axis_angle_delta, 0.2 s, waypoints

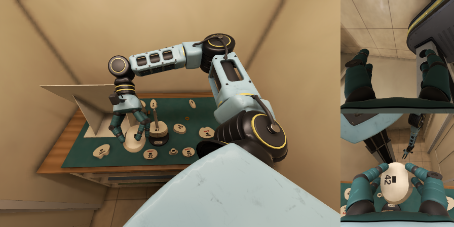R 317 -95 1147, -65 45 -61, 64 76 -11, 32, tips 19 -25 130, 19 24 130, -19 41 131, -19 -45 131. L -79 289 505, -42 -12 -90, 62 -76 -19, 112, tips 19 66 131, 19 -66 131, -19 -66 131, -19 66 131. Base. Head -46 50. Camera 105 -55 1479, 44 -46 -77, -72 -70 0

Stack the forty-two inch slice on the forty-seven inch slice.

right position: 2.7 -1.3 0.8; rotation: -0.01 0.02 -1.00 12.0; gripper: 3.2; thumb: 0.0 0.0 0.0; index: 0.0 0.0 0.0; middle: 0.0 -1.3 -0.1; ring: 0.0 1.3 0.0
left position: 0.0 0.0 0.0; rotation: -0.01 -1.00 0.01 0.1
base: 0.0 0.0 0.0
